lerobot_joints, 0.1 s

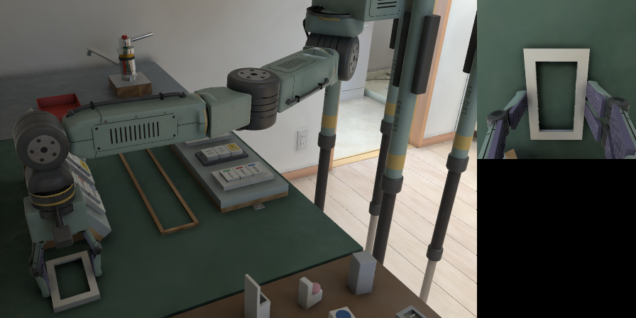R joints -37 90 87 35 -88 -92 92, 894 231 18, 0 0 -100, 100 0 0, 69. Torso joints 611. Base. Camera 898 876 540, -39 -80 -47, -90 44 0
{"j1.pos": -36.7, "j2.pos": 90.2, "j3.pos": 86.8, "j4.pos": 35.1, "j5.pos": -87.7, "j6.pos": -92.0, "j7.pos": 91.7, "grip.pos": 58, "t1.pos": 610.8, "forward.pos": 0.0, "left.pos": 0.0, "turn_left.pos": 0.0}

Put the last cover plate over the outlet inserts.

{"j1.pos": -41.2, "j2.pos": 90.7, "j3.pos": 86.1, "j4.pos": 39.6, "j5.pos": -87.5, "j6.pos": -93.0, "j7.pos": 94.8, "grip.pos": 48, "t1.pos": 610.9, "forward.pos": 0.0, "left.pos": -0.2, "turn_left.pos": 0.0}
